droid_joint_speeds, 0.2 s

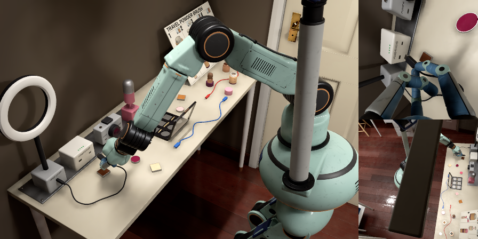R joints -46 46 96 96 -36 133, 507 371 204, 64 -7 -77, -74 23 -64, 13, tips 0 28 102, 7 -3 141, -7 -3 141. Torso joints 285. Base. Camera -201 1034 1084, 42 -68 -60, -85 -53 0

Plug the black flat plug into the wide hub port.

[0.09, 0.13, -0.17, -0.33, 0.33, -0.25, 0.88, 0.000, 0.000, 0.000, 0.000, 0.000, 0.000, 0.000, 0.000, 0.000, 0.000, 0.000, 0.000, 0.00]
